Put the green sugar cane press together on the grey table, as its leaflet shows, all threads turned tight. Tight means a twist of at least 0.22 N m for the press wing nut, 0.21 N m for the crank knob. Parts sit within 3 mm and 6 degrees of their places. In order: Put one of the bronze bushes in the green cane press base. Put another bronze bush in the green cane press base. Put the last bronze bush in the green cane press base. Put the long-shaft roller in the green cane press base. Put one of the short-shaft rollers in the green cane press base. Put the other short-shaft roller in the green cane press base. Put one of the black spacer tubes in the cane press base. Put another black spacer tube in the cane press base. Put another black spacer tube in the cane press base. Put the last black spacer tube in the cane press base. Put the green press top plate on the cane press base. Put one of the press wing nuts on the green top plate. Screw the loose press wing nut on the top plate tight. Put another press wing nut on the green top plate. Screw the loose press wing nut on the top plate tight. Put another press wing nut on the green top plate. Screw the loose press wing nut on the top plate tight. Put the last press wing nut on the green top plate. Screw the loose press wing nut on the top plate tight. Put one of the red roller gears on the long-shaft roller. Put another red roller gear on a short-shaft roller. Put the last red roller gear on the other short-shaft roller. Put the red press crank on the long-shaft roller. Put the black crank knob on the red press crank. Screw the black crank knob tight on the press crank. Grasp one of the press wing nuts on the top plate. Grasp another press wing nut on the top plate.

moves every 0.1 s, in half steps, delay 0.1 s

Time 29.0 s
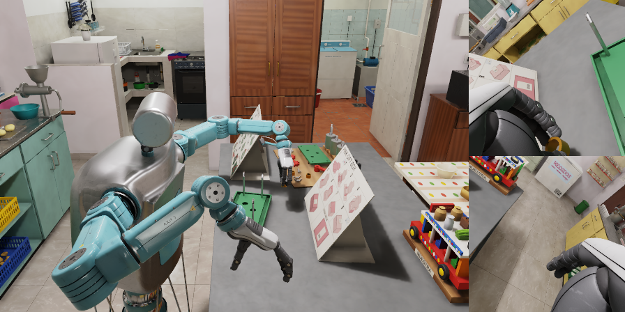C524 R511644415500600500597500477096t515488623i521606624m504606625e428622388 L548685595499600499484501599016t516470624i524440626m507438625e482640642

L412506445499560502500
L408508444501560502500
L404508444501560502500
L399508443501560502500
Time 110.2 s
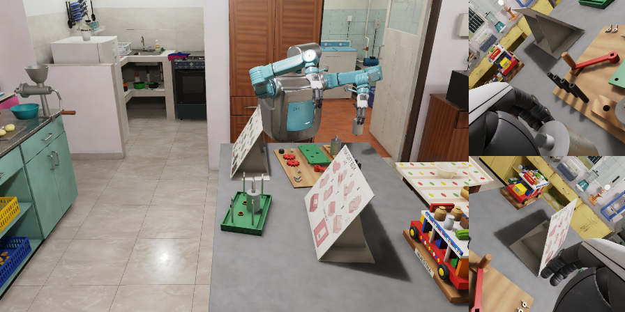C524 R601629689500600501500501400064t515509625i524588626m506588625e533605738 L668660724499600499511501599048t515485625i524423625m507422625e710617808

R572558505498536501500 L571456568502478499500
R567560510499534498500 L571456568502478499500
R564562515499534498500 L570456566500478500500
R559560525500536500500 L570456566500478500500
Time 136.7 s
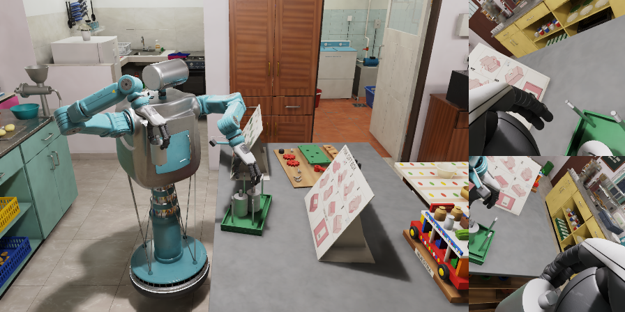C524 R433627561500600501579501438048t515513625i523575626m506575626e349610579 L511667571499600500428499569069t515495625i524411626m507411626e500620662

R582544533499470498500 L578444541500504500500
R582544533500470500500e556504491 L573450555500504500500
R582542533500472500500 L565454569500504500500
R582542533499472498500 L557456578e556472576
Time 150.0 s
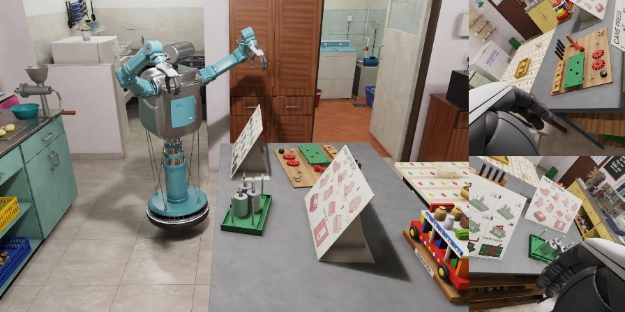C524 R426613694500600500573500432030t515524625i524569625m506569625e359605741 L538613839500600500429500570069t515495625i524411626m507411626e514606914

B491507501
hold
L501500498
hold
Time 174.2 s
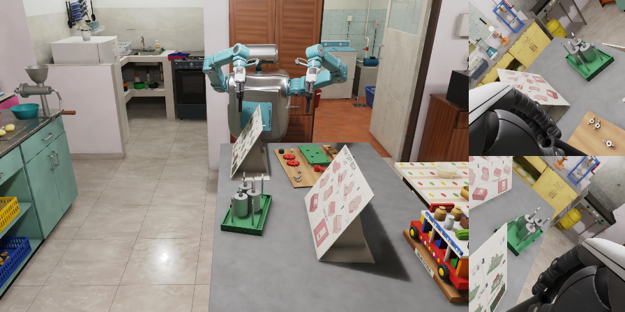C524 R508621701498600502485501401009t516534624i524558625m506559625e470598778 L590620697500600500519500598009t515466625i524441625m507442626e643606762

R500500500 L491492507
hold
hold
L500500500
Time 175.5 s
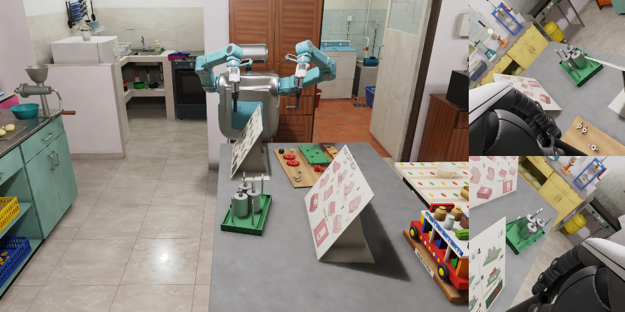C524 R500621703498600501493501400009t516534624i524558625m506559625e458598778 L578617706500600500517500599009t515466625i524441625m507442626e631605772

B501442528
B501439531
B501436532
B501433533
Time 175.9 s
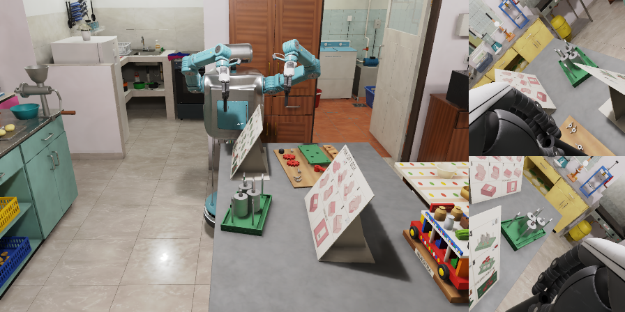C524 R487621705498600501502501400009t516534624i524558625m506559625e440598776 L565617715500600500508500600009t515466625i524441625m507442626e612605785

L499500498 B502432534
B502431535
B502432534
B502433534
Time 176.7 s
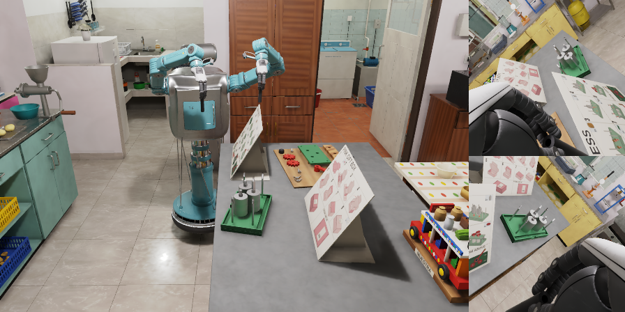C524 R458621705498600501522501403009t516534624i524558625m506559625e397598764 L532617731500600500487500599009t515466625i524441625m507442626e564605809

B501453524
B500458521
B500465517
Lt500493498i500503499m499505498 B500473514
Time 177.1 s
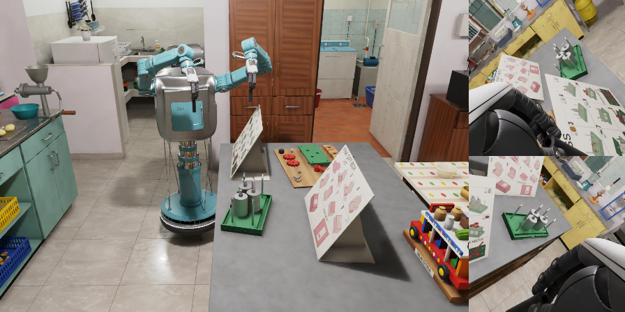C524 R449621703498600501529501404009t516534624i524558625m506559625e383598758 L521617735500600500480500598009t516466625i524441625m507442626e545605815

B500480510
B500488506
B500495503
L502500501 B503498502
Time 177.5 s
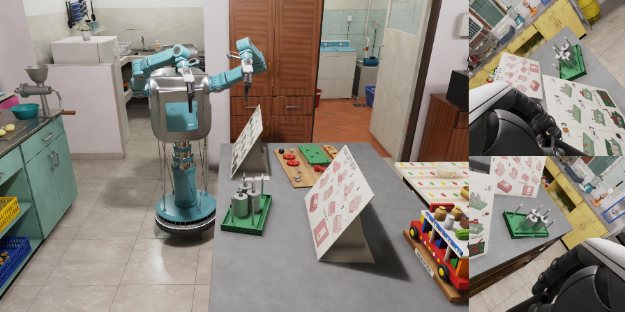C524 R445621703498600501532501405009t516534624i524558625m506559625e376598755 L516617736500600500477500597009t516466625i524441625m506442626e537605817

B508497503
B513494505
B519491507
B524488509
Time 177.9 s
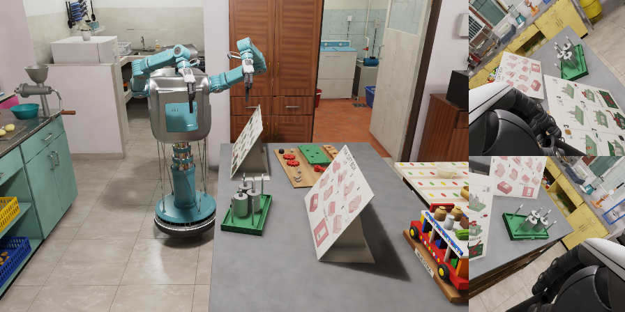C524 R446621699498600500533501406009t516534624i524558625m506559625e377598751 L517617733500600500476500597009t516466625i524441625m506442626e537605815

B529486512
B534485514
B538483515
B543481517
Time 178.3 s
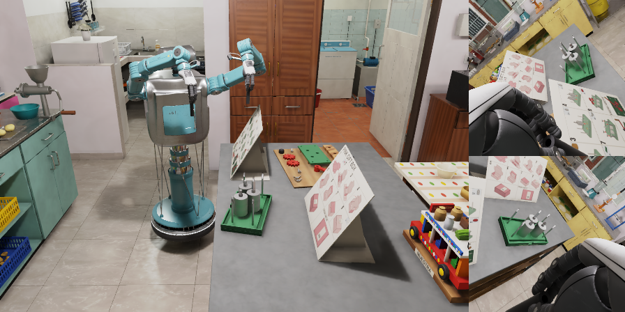C524 R449621685498600500537501407009t516534624i524558625m506559625e377598736 L518617722500600500473500596009t516466625i524442625m506442626e535605806

B547479519
B550477520
B553476521
B557475523
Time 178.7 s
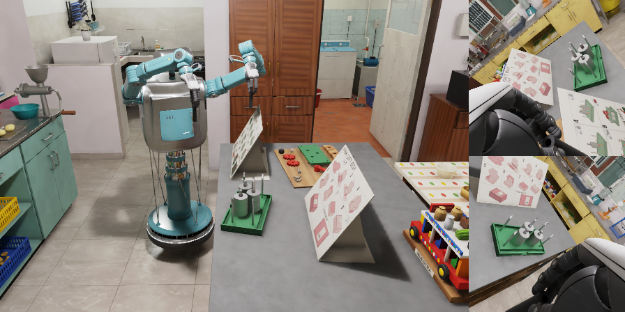C524 R454621665498600500542501409009t516534624i524558625m506559625e380598712 L521617706500600500467500594009t516466625i524442625m506442626e533605791

B560474524
B561473524
B563472525
B564471526
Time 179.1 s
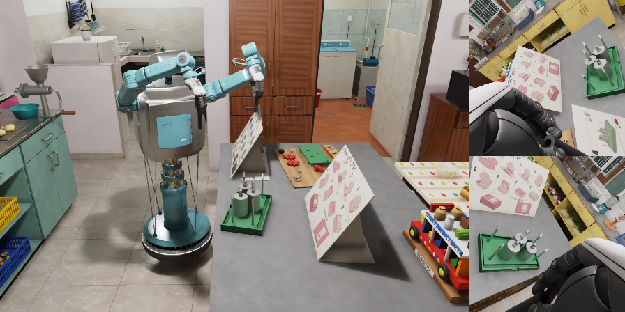C524 R463621639498600500549501413009t516534624i524558625m506559625e385598682 L527617685500600500460500592009t516466625i524441625m506442626e532605772

B565471526
B565472525
B565472525
B564472526
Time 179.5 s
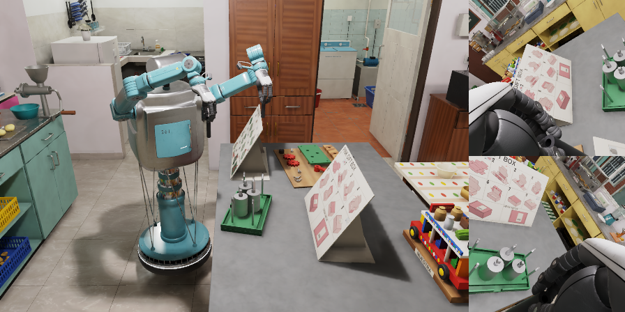C524 R474621612498600500556501417009t516534624i524558625m506559625e393598649 L534617663500600500453500588009t516466625i524442625m506442626e532605750

B563472526
B562472525
B560473523
B557475522
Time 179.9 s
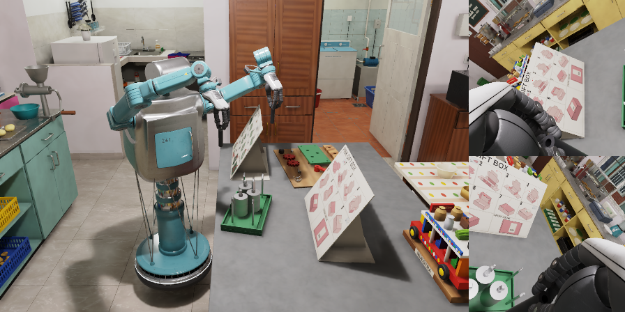C524 R487621588498600500562501422009t516534624i524558625m506559625e403598617 L543617643500600500446500584009t516466625i524442625m506442626e534605729

B554476522
B551477521
B548479519
B544481517
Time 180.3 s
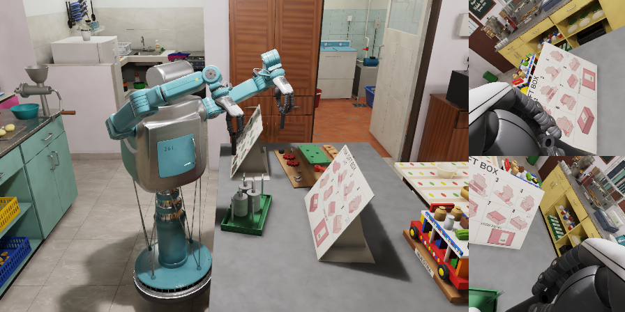C524 R500621567498600500567501426009t516534624i524558625m506559625e414598590 L552617627500600500440500580009t516466625i524442625m506442626e537605712

B539482516
B534484514
B530487512
B525489510
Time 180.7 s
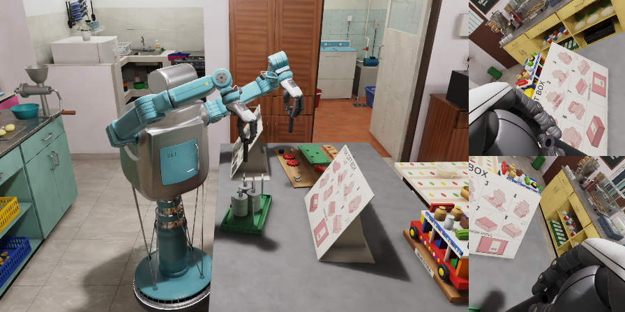C524 R509621554498600500571501429009t516534624i524558625m506559625e424598572 L559617615500600500437500577009t516466625i524442625m506442626e540605699

B520491508
B514493506
B509496503
hold
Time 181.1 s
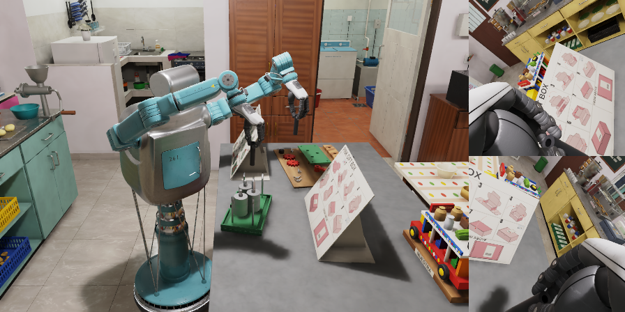C524 R514621547498600500572501431009t516534624i524558625m506559625e429598562 L562617610500600500435500576009t516466625i524442625m506442626e542605692

hold
hold
hold
hold
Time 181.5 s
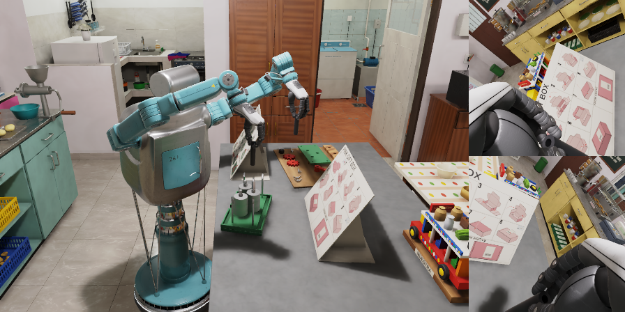C524 R515621547498600499572501431009t516534624i524558625m506559625e429598561 L562617610500600500435500576009t516466625i524442625m506442626e543605691

hold
hold
R501516504
R502536506
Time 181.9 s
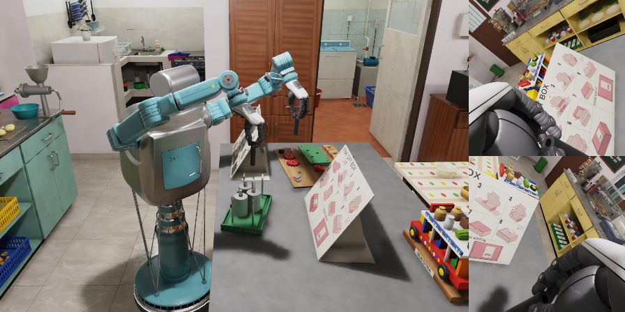C524 R515621547498600499572501431009t516534624i524558625m506559625e429598561 L562617610500600500435500576009t516466625i524442625m506442626e543605691

R502558508t502510497i499496499m499496498 Lt499493498i499504499m501504498
R503574510
R504590513
R504596513500502500500e498530478
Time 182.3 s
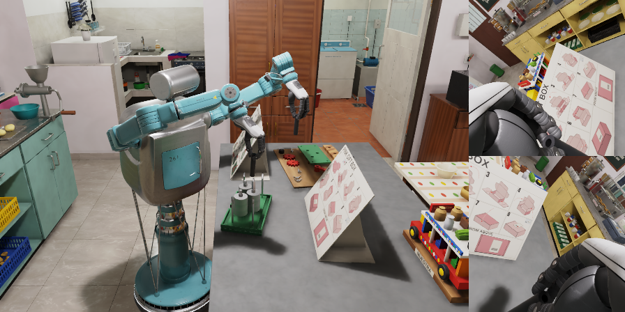C524 R515635549498600499572501431009t516535624i524559626m506559625e428602556 L562617610500600500435500576010t515466625i524442625m507442626e543605691

R503586512
R500568508
R499548502
R500530500
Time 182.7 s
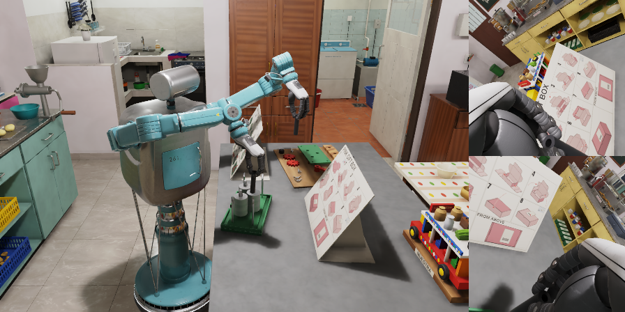C524 R516652551497600499571501430009t516535624i524559626m506559625e428609552 L562617610500600500435500576010t515466625i524442625m507442626e543605691

R500514500
hold
hold
R500500500
R500504500501500496500
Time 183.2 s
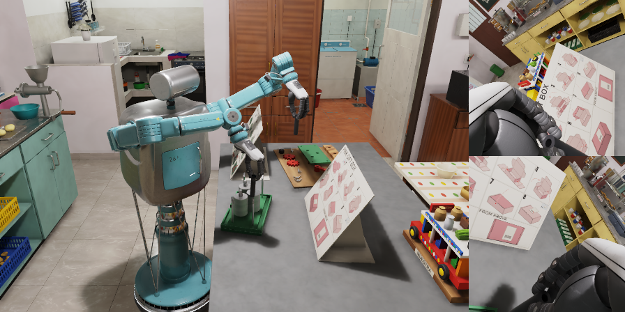C524 R516655551498600499572501430009t516535624i524559626m506559625e428611551 L562617610500600500435500576010t515466625i524442625m507442626e543605691

R498508501501500489500
R496510501501500489500
R498510501
R500508500t500509497i499494498m501497499
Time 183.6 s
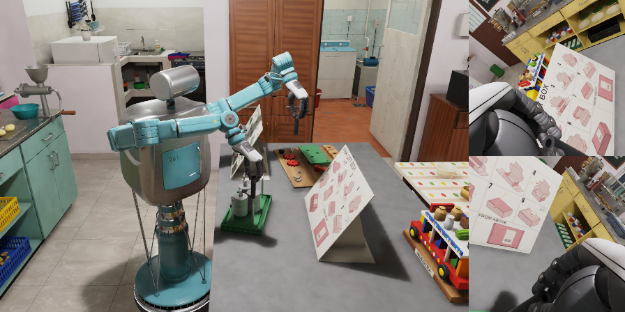C524 R515657551503600500571497430009t516535624i524559626m506559625e425612549 L562617610500600500435500576010t515466625i524442625m507442626e543605691

R500506500
R500504500
R500504500
R500506500 Lt501492498i499503499
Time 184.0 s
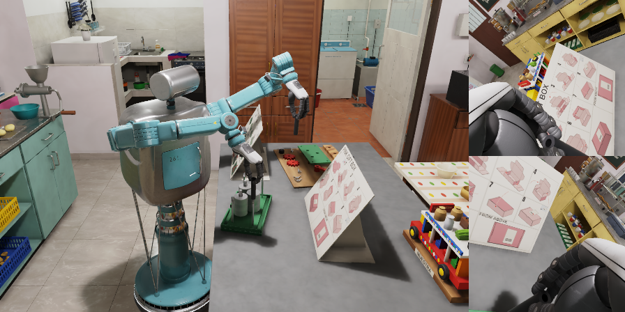C524 R515658551503600500571498430009t516535624i524558626m507560625e425612548 L562617610500600500435500576010t515466625i524442625m507442626e543605691

R500508500
R500512500
R500500500500500500500
hold
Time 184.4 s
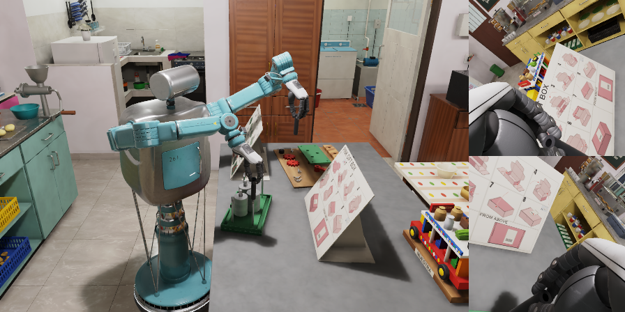C524 R516658552504600500572497430009t516535624i524558626m507559625e425613548 L562617610500600500435500576010t516466625i524442625m507442626e543605691

hold
hold
hold
hold
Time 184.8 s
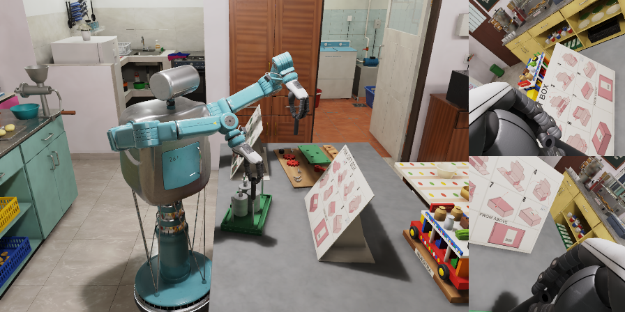C524 R515658551504600500572497430009t516535624i524558626m507559625e425613548 L562617610500600500435500576010t516466625i524442625m507442626e543605691

R499496498
R500490500
R500492500
hold
hold
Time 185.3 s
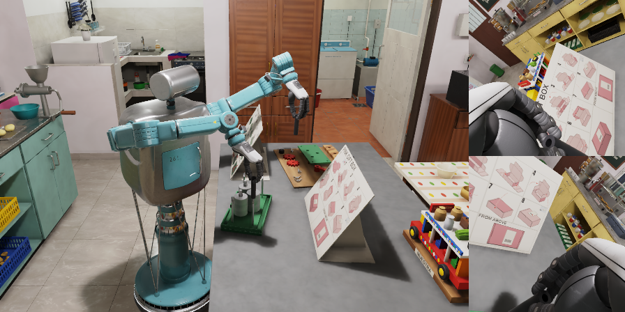C524 R515657551504600500571497430009t516535624i524558626m507560625e425612548 L562617610500600500435500576010t516466625i524442625m507442626e543605691

hold
R498502501496500499500
R498504501
R500504500t502509497m499495498
R500506500
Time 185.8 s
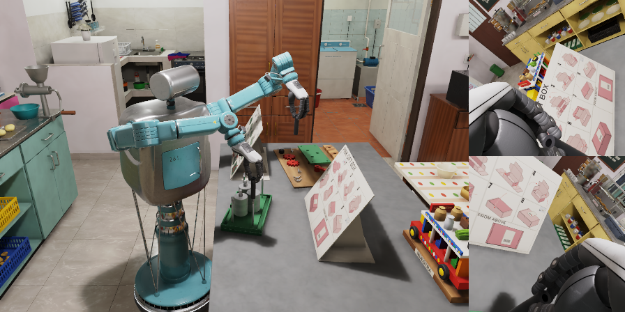C524 R515657551504600498571496430009t516535624i524558626m507560625e425612548 L562617610500600500435500576010t516466625i524442625m507442626e543605691

hold
R500506500
R501510502
hold
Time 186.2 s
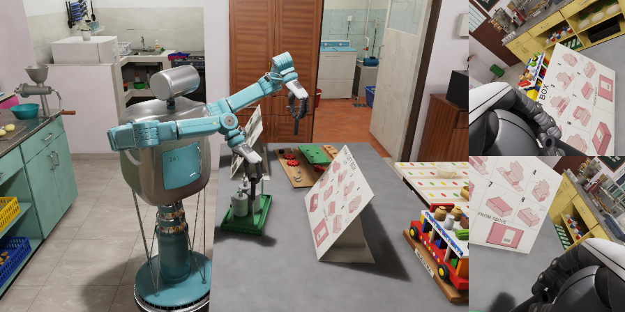C524 R515659551504600498571496430008t516535624i524558626m506559625e425613548 L562617610500600500435500576010t516466625i524442625m507442626e543605691

R500504500
hold
hold
hold
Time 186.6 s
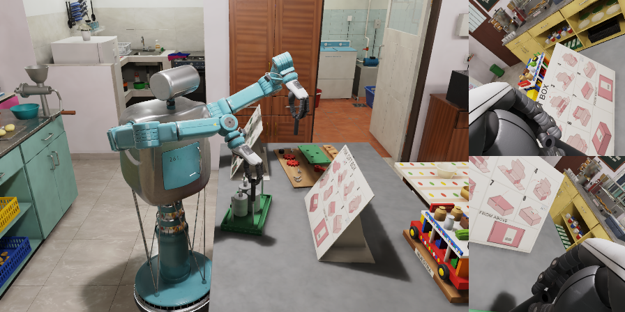C524 R515660551504600498572496430008t516535624i524558626m506559625e425613548 L562617610500600500435500576010t516466625i524442625m507442626e543605691

R500526500
R500554500
R500568500
R500568500e504530493
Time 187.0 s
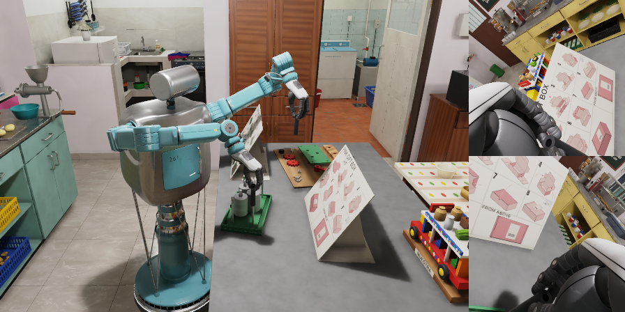C524 R515667551504600498571496430008t516535624i524558626m506559625e425616547 L562617610500600500435500576010t516466625i524442625m507442626e543605691

R500566500e505528495
R500564500e505526496
R500556500
R500544500
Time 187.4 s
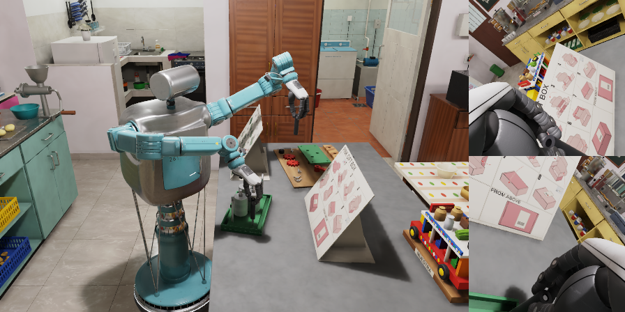C524 R515681551504600498571496430008t516535624i524558626m506559625e426622546 L562617610500600500435500576010t516466625i524442625m507442626e543605691

R500528500
R500516500t500506498m500498499
R500508500t500502500i500498500m500499500
Rt500499500i500501500m500501500
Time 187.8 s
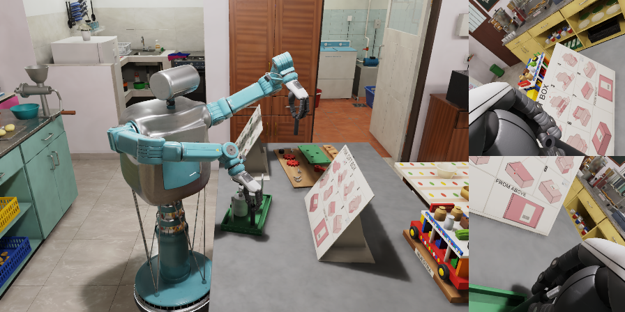C524 R515687551504600498572496430009t516535624i524558626m506559625e427626545 L562617610500600500435500576010t516466625i524442625m507442626e543605691

Rt500499500i500502500m500501500
Rt500498500i500502500m500502500
Rt500498500i500503500m500503500
Rt500494500i500507500m500506500
